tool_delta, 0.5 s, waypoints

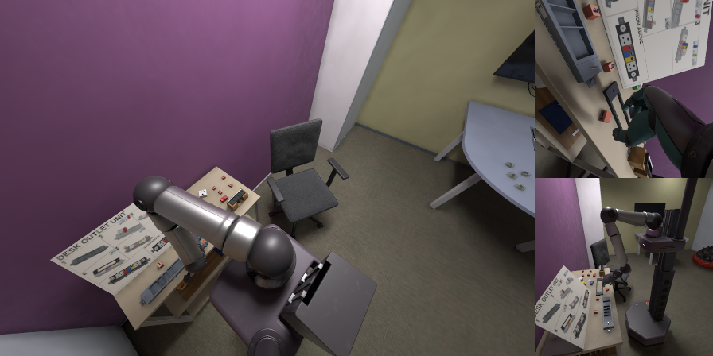R -338 934 297, 23 83 50, -91 0 42, 25, tips 15 19 124, 15 74 126, 6 43 74, -10 41 66, -22 39 59. Base. Camera 1774, 0 80 60, 100 0 0

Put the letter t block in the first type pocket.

R509500510480468477499t500500500i500500500m500500500r500500499l500500500
